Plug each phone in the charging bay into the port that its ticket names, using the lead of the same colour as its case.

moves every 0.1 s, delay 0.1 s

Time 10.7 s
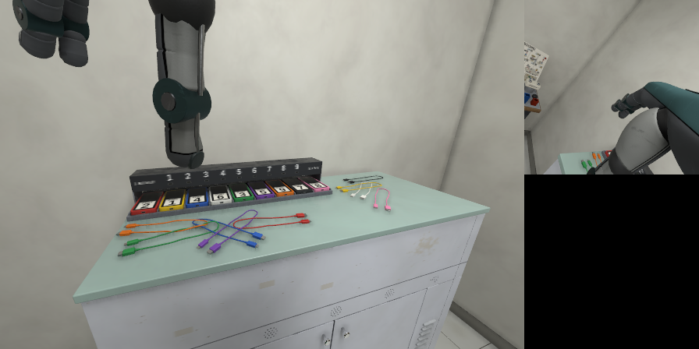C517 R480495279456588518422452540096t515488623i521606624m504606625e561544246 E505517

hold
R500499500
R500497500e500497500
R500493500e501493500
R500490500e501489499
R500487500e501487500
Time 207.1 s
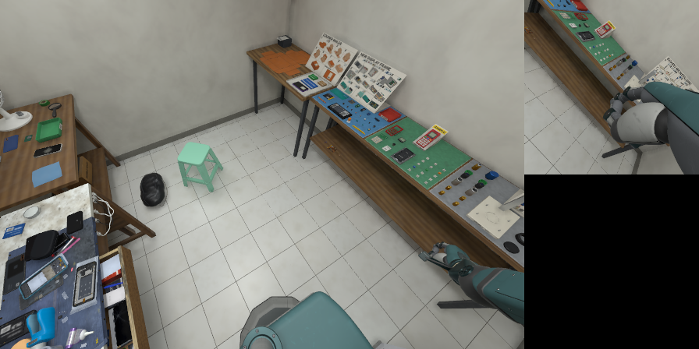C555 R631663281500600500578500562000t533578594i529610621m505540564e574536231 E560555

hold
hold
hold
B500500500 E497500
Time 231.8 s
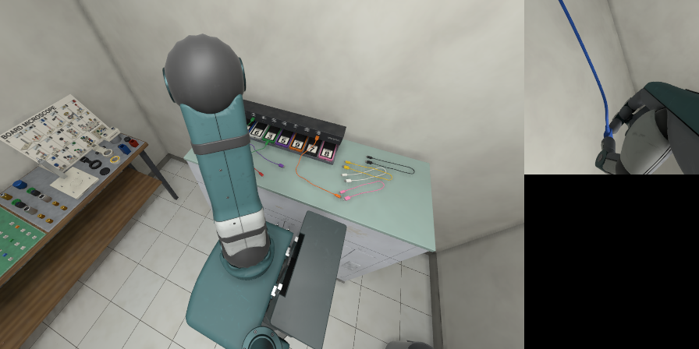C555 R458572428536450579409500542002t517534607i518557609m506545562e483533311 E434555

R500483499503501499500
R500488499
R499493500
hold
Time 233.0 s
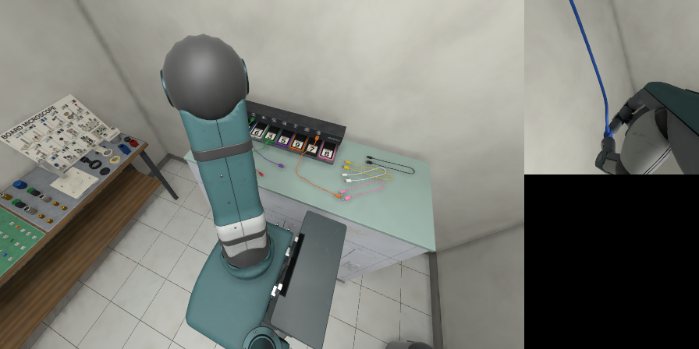C555 R458565428536447577410500543002t517534607i518557609m506545562e483532309 E434555

hold
hold
R511500497500502500500
R523500493500504500500
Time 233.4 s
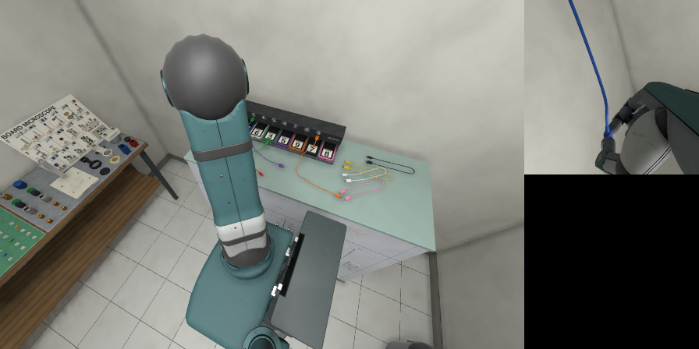C555 R459565427537447577410500543002t517534607i518557609m506545562e484532308 E434555

R534500489500506500500
R540500488500508500500
R544500488500509500500i502488493m500500501
R545500488500509500500t502514492i503486491
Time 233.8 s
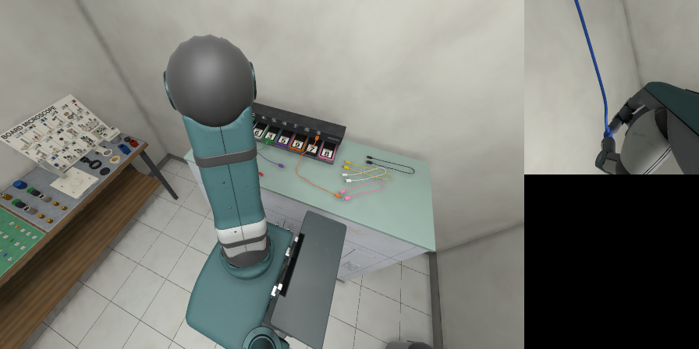C555 R473565423543447573414500551002t517534607i518557609m506545562e487530303 E434555

R545500487500509500500t502516491i504484490
R546500487500510500500t502518489i504483488
R547500487500510501500t502520488i504481487
R545500488500510501500t503522487i505479485
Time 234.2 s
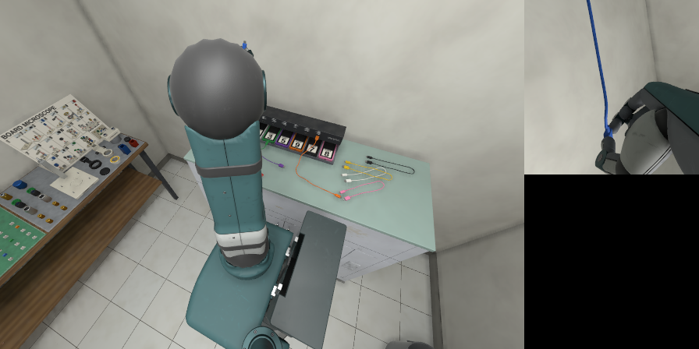C555 R492565417552447567422500562002t517534607i518557609m506545563e490529297 E434555

R537500490500508500500
R527500493500506500500
R516500496t503520488i504481486
Rt503516491i504484489m500500499
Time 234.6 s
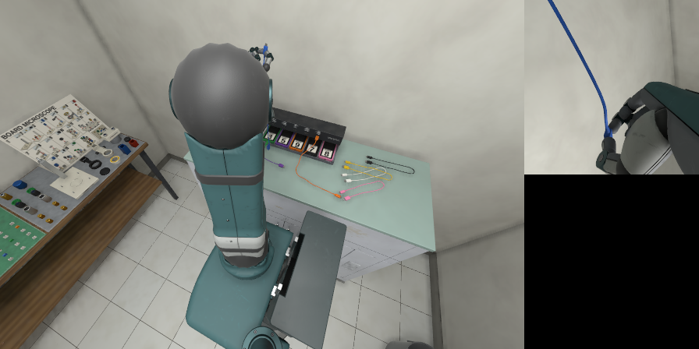C555 R505565413559447561428500569002t516534607i518557609m506545563e491529295 E434555

R503500500500501500500t502512494i502488492
Rt502510495i502489493
hold
B496500500
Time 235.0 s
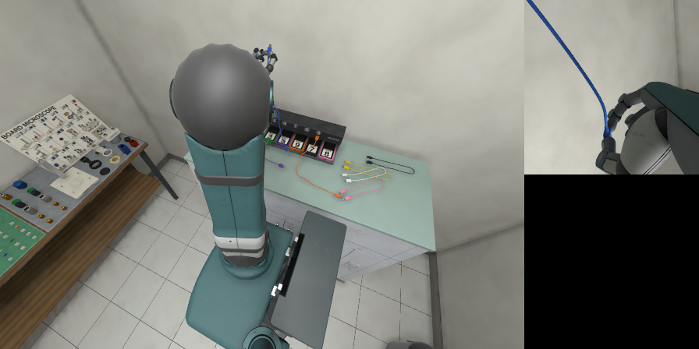C555 R506565413559447561429500570002t516534607i519556609m506545562e491529295 E434555

B485500501
B471500502
B458500503
B448500504
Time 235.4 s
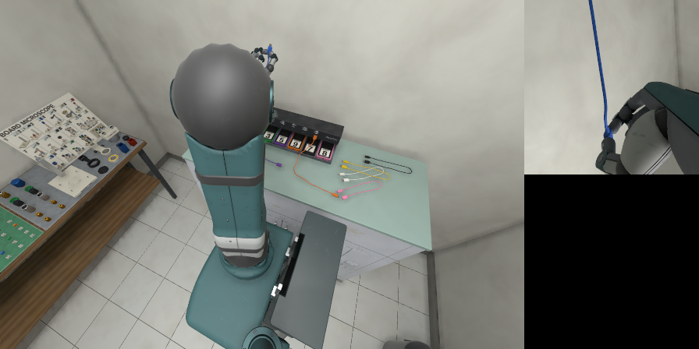C555 R507566413559447560429500570002t516534607i518556609m506545562e494529293 E434555

B441500505
B439500505
R500500500 B441500505
B445500505
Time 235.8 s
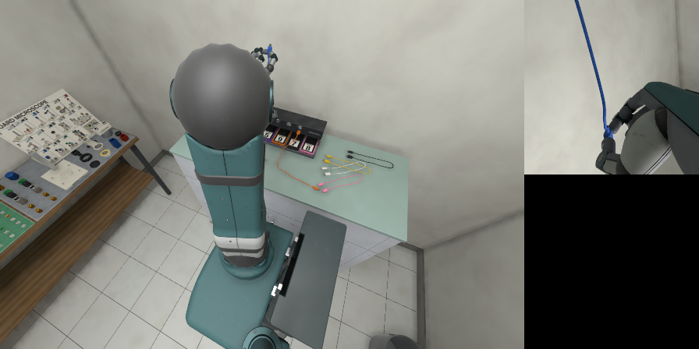C555 R506565413560447560429500570002t516534607i518556609m506545562e493529293 E434555

B454500504
B466500503
B481500502
R496501502500500500500
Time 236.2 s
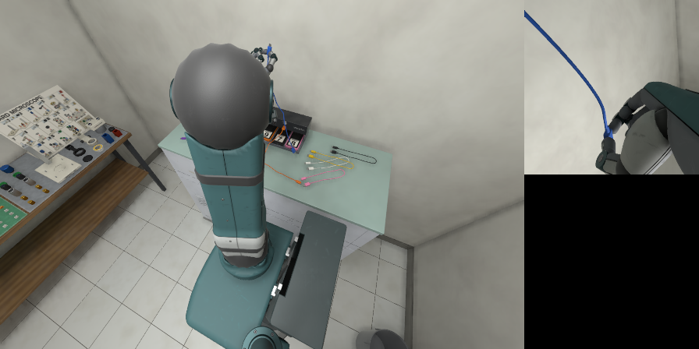C555 R506565413560447561429500570002t516534607i518556609m506545562e490529295 E434555

hold
hold
hold
R502499499
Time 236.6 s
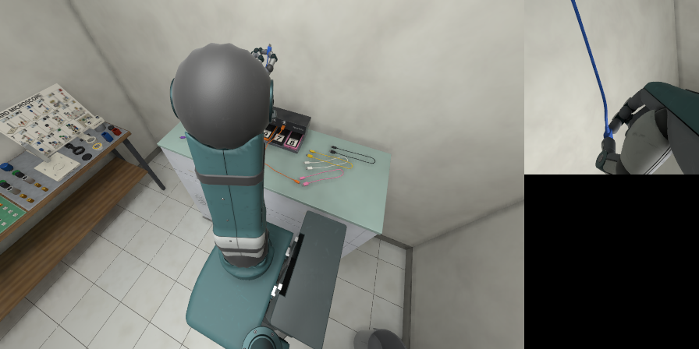C555 R506566413559447561429500570002t516534607i519556609m506545562e491529295 E434555

hold
hold
hold
hold
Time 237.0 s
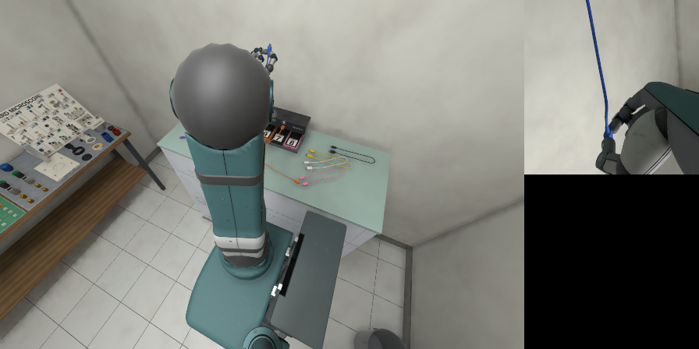C555 R506565413559447561429500570002t516534607i519556609m506545562e491529295 E434555

hold
hold
R499501501
R499502501
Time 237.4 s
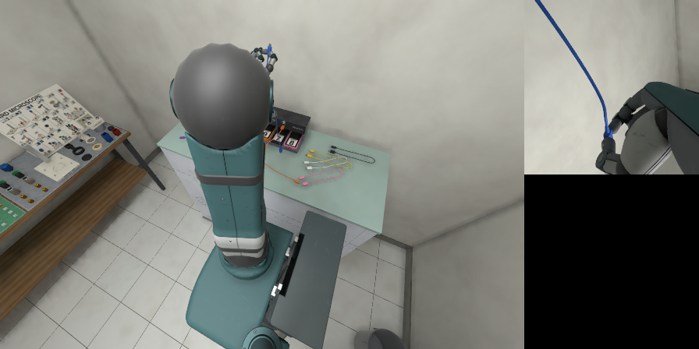C555 R506565413559447561429500570002t516534607i519556609m506545562e491529295 E434555

R499503501
R499503501500500500500
R499503502
R499502502
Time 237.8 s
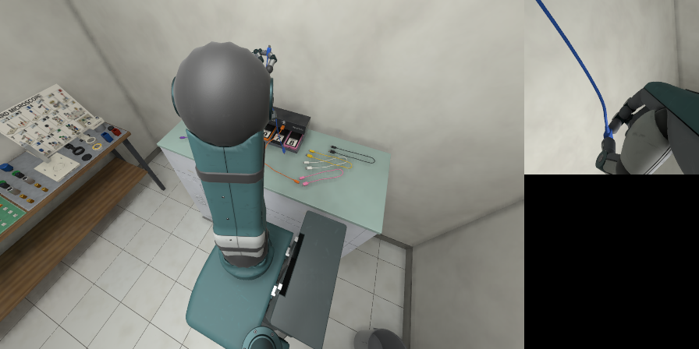C555 R506567413559447561428500570002t516534607i519556609m506545562e491529297 E434555

R499502502
R499503501
R499504501500500500500
R498504502
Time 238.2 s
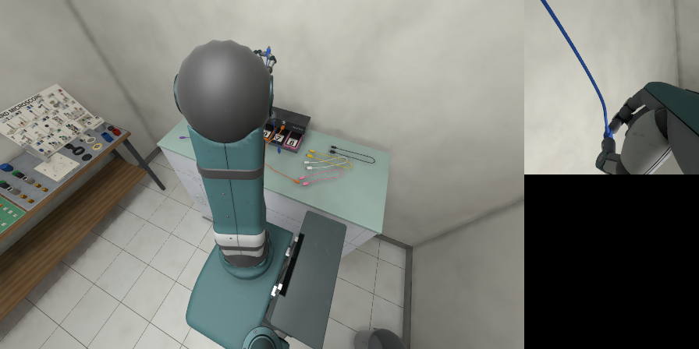C555 R505568414559447561428500570002t516534607i519556609m506545562e491529298 E434555

R498504502
R499504502500500500500
R499505502
R498506503500499500500
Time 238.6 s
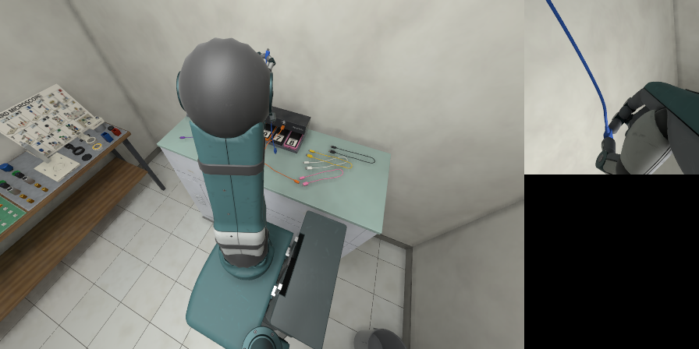C555 R505570415559447561428500569002t516534607i519556609m506545562e491530300 E434555

R497507504
R497508505
R497510505500499500500
R495512506
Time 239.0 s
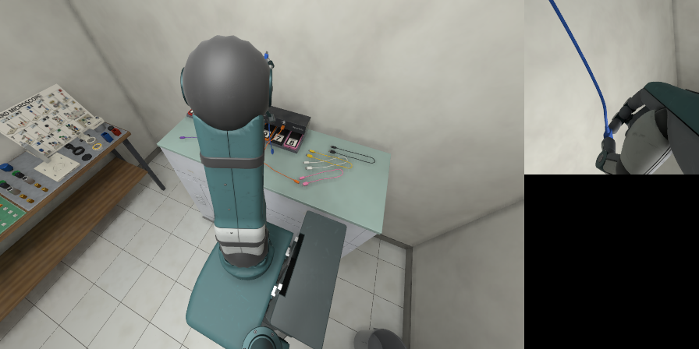C555 R504573417558447562427500569002t516534607i519556609m506545562e491531305 E434555

R486512508499497501500
R477513511498494502500
R466516514497492503500
R459519517496490503500
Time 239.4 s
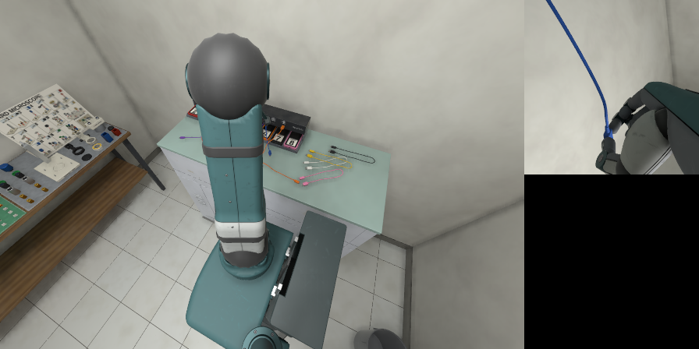C555 R497579421555449566423500564002t516534607i519556609m506545562e489533312 E434555

R455520518496490503500t501512494i502488493m500500501
R455521518496490503500t502514492i503487491
R456524518494490504500t502516491i501485490
R458528517492490505500t503518490i500484489
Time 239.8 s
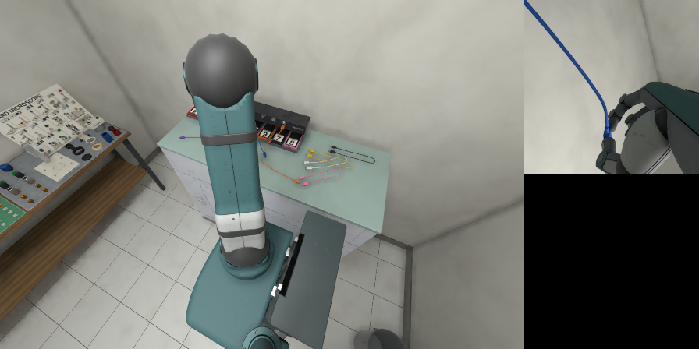C555 R479588429547456576415499553002t516534607i520556609m506545563e485537321 E434555

R463533516489491505500t504520488i503481487
R467537515487492506500t505522486i504480484
R470540514486493507500
R472542514485494507500
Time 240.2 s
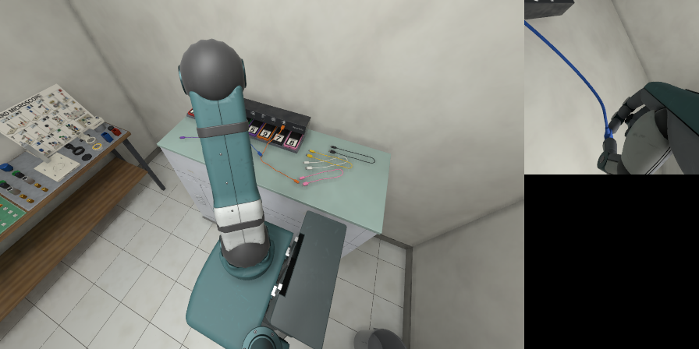C555 R464603436541473587409499542002t515534607i519556609m506545563e480542329 E434555

R472542514485494507500
R473542514485495507500
R473542514484496507500
R473541515484496507500
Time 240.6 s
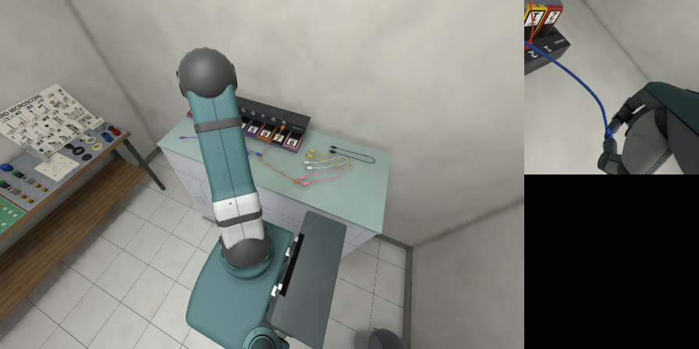C555 R453622443536496593407498535002t515534607i519556609m506545563e475548337 E434555

R472542515484497507500
R472542514484497506500
R473542514484498506500
R473541514485499506500
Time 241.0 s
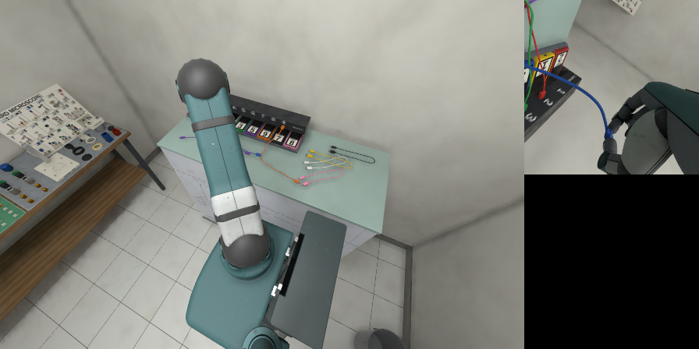C555 R442641450531521593406497533002t515534607i519556609m506545563e470557344 E434555

R473542514485499506500
R474543514484500506500
R477544514483502507500
R480544514483503507500
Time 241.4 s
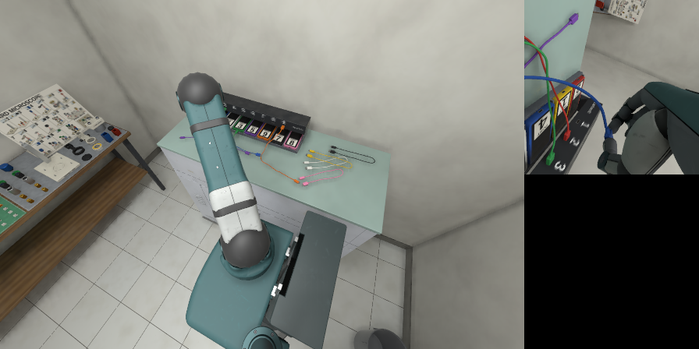C555 R432660456528544585406495534002t515534607i519556609m506545563e464568352 E434555

R482545515483504507500
R484545516484505507500
R490538516488505506500
R496528516492504504500
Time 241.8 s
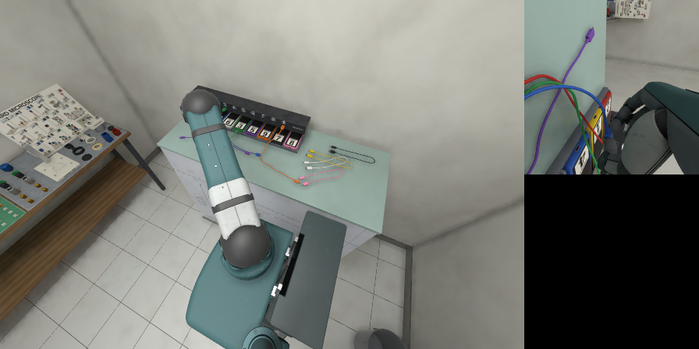C555 R425680462528566570409495541002t515534607i519556609m506545563e461584359 E434555

R502519516496503502500
R505513516499502501500
R505509513
R503506509501501500500t505519489i504482488m500500499
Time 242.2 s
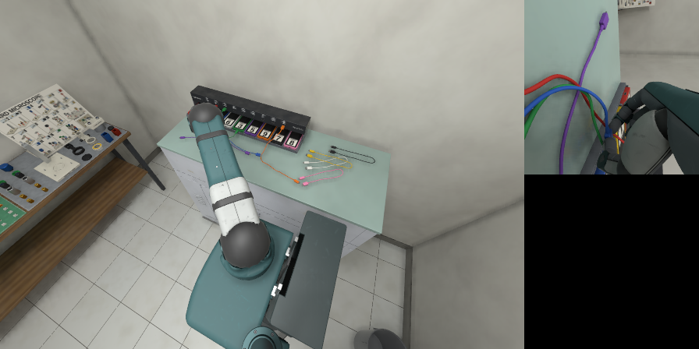C555 R426688469530570565411495546002t515534607i519556609m506545563e461593362 E434555

R502504504t504515492i503486491
Rt503511494i502489493
R500500500
hold
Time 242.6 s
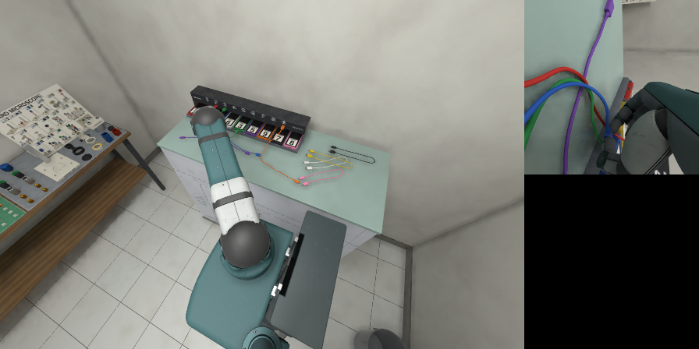C555 R427690471530570565411495546002t516534607i518556609m506545562e462595363 E434555

hold
hold
hold
R501500503500502502500
R502501506501503504500
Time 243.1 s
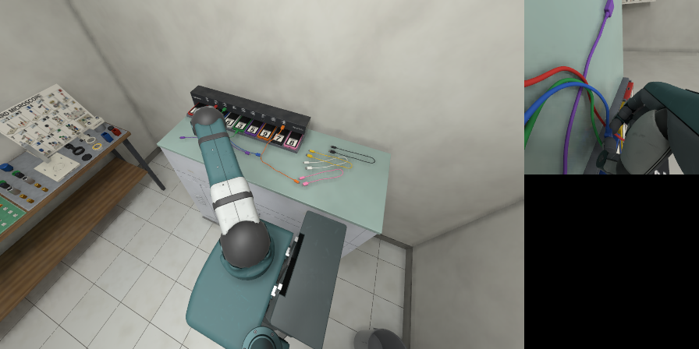C555 R427690471530570565412494546001t516534606i519556608m506545562e462595363 E434555

R503501507501503504500
R503500506
R502499505
R502500503
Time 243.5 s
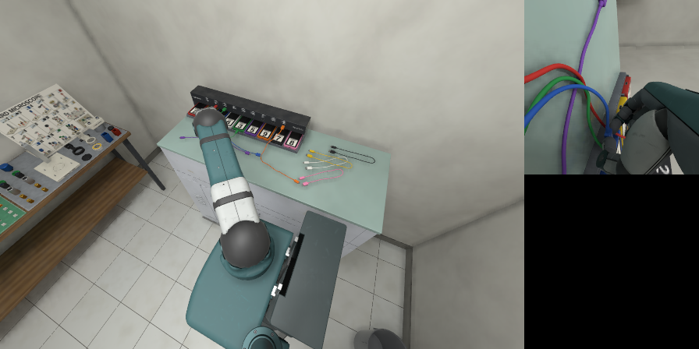C555 R428690474529570565413490549001t516534606i519556608m506545562e462597363 E434555

R502500504
R502500504500500500500
Rt502512494i502488493m500500501
Rt503514493i503486492
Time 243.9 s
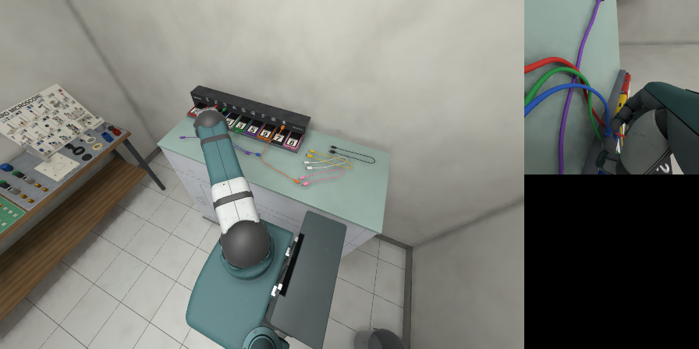C555 R429690475529570565414491549001t517534606i519556608m506545562e463598364 E434555

R501501502500500500500t503516492i502485491
Rt502518490i501483489
Rt503520488i504481487
Rt503522486i505480485
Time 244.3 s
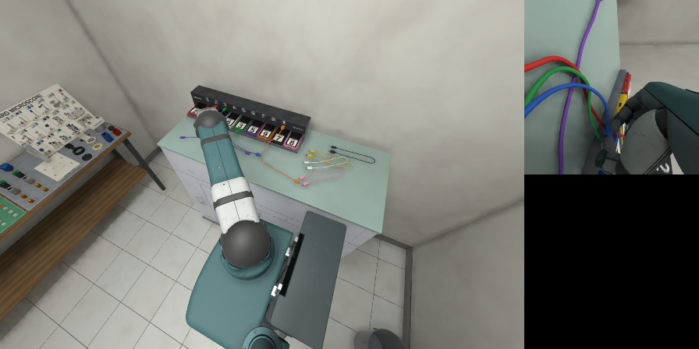C555 R429690475530570565414491549002t517534607i519556609m506545563e463598364 E434555

hold
R503501501t503522487i504480486
R505500501
R505500501500501500500
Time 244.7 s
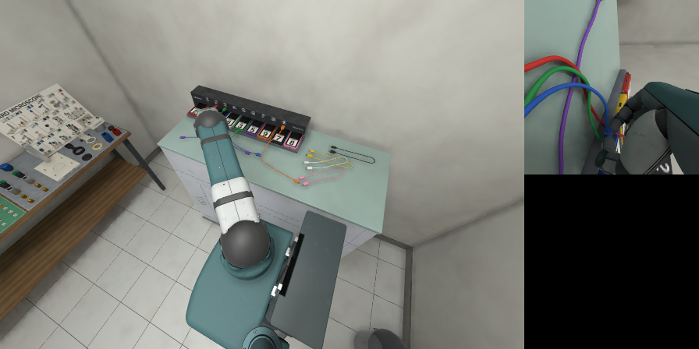C555 R429690475530570565414491550002t517534607i519556609m506545563e463598364 E434555

R504501501
R504501502
R505501503
R505502504
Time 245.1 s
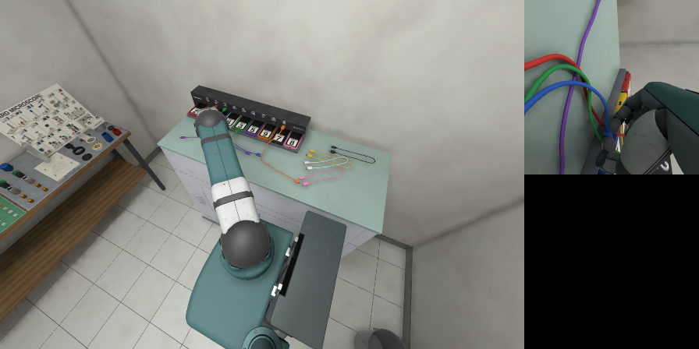C555 R430690475530570565414491550002t517534607i519556609m506545563e463598364 E434555

R506502506
R506502507
R507502507
R506502506500501501500
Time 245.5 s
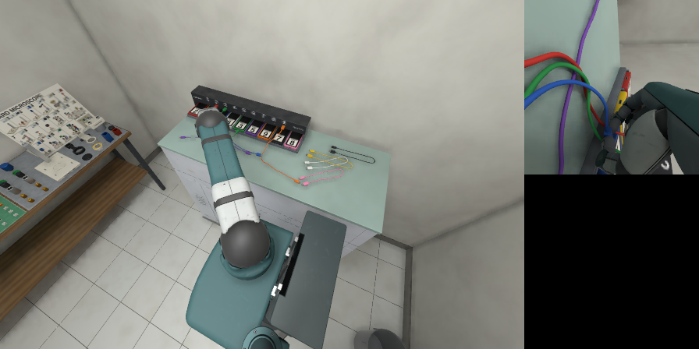C555 R431690476530570565414491550002t517534606i519557609m506545563e464599365 E434555

hold
hold
R503502502
R502502500t503520489i504479486
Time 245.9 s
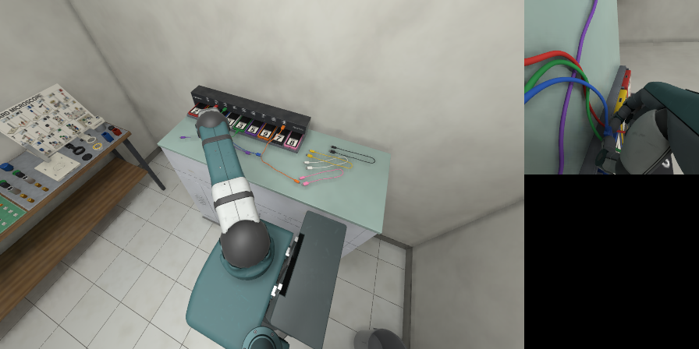C555 R431690477530570565414490550002t518535606i519557609m506545563e464599365 E434555

R502502500499500500500t502514492i502486490m500499503
Rt501503499i500498496m500498507
Rt500494500i499508498m500499507
Rt500492502i498508499m500500506
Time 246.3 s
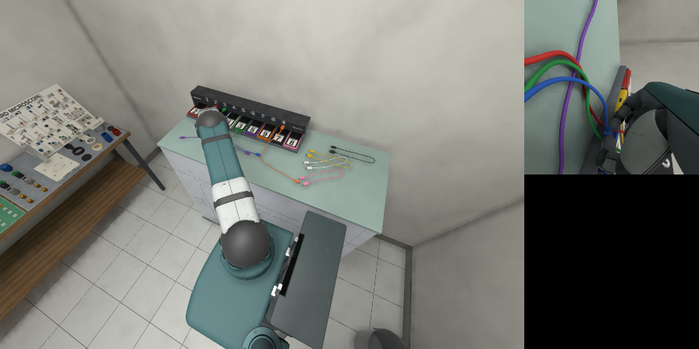C555 R430690476530570564414491550001t518535606i519559608m506543568e464599364 E434555

Rt500491502i498508500m500500505
R499499500t500497500i498506500m500500504
hold
R499499499t500499499i499504500
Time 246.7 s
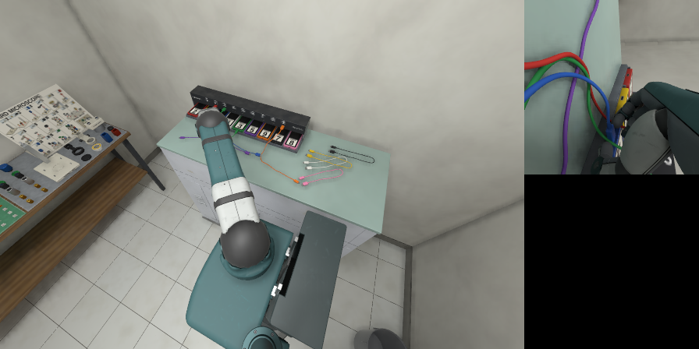C555 R431691476530570564414491550014t517527607i517568607m506543574e463599364 E434555

R498495496i500501501
R496489491500499500500i500499501
R496483487i500498500
R496479484500499501500
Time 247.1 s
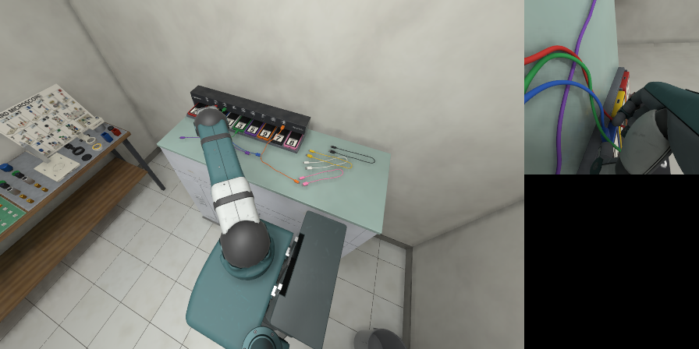C555 R429687473529570565414490550015t518526606i517569608m506544574e463593362 E434555

R504480480497503505500
R516483476493509510500
R530490473489515516500
R539496472487520520500
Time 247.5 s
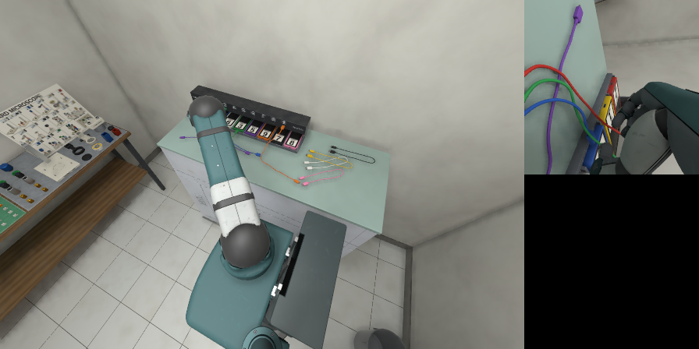C555 R433680464526577558419485557015t517526606i517568608m506544574e466579358 E434555

R543500472486523522500
R544501472486524522500
R545502472487525521500
R544501472488525521500
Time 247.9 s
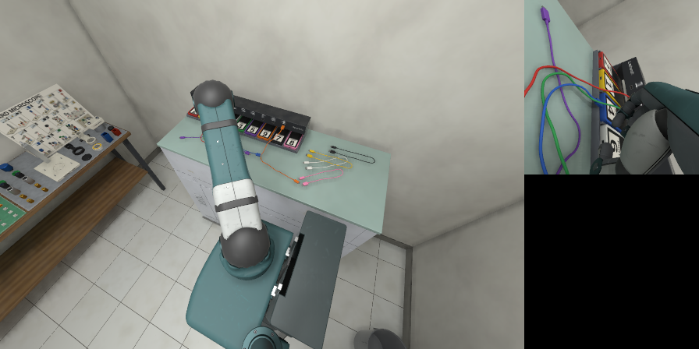C555 R449680451515593535449477583015t517526606i517568608m506544574e474568355 E434555

R544501472489526521500
R543501472490527520500
R543502472490527520500
R543502472491527519500
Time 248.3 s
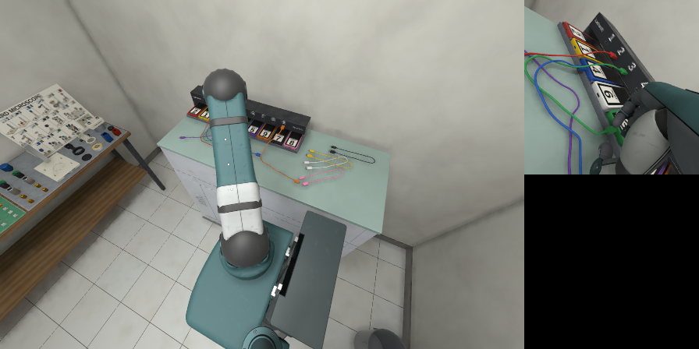C555 R466681438495598519491481598015t517526606i517568608m506544574e482561351 E434555

R543502472492528519500
R541501473493528518500
R533501478494523515500
R524501484496517510500
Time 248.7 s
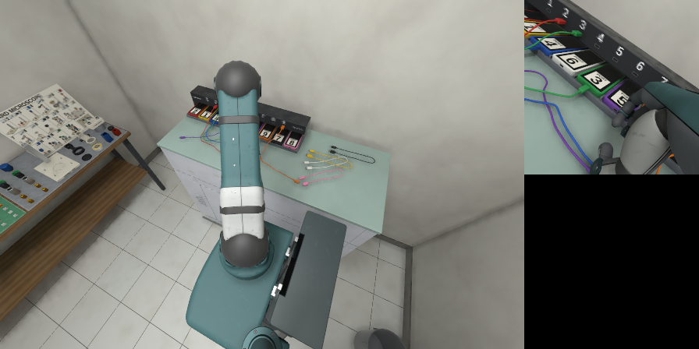C555 R481681426474595514533495594015t517526606i517568608m506544574e490556347 E434555

R514501492498509505500
hold
hold
hold
